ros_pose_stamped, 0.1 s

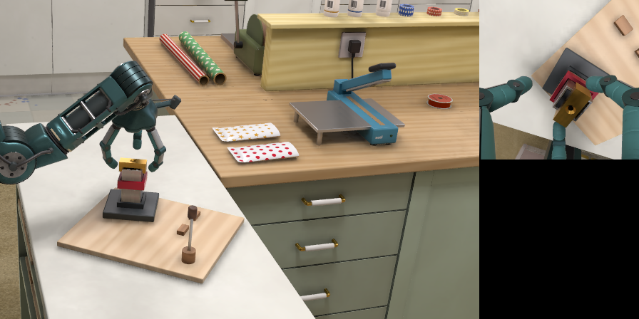R 499 242 132, 1 20 -98, -9 -98 -20, 78, tips 0 -47 152, 41 24 152, -41 23 152. Base. Camera 524 -1317 877, 12 90 -43, 99 -9 9
pose: {position: {x: 0.4989, y: 0.2419, z: 0.1325}, orientation: {x: -0.994, y: 0.046, z: -0.001, w: 0.101}}
gripper: {position: 0.0776}
thumb: {thumb_x: 0.0000, thumb_y: -0.0472, thumb_z: 0.1521}
index: {index_x: 0.0409, index_y: 0.0236, index_z: 0.1522}
middle: {middle_x: -0.0406, middle_y: 0.0234, middle_z: 0.1522}
base: {forward: 0.0000, left: 0.0000, turn_left: 0.000}

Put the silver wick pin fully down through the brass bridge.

pose: {position: {x: 0.4990, y: 0.2419, z: 0.1326}, orientation: {x: -0.994, y: 0.046, z: -0.001, w: 0.101}}
gripper: {position: 0.0810}
thumb: {thumb_x: 0.0000, thumb_y: -0.0485, thumb_z: 0.1518}
index: {index_x: 0.0419, index_y: 0.0246, index_z: 0.1522}
middle: {middle_x: -0.0426, middle_y: 0.0244, middle_z: 0.1522}
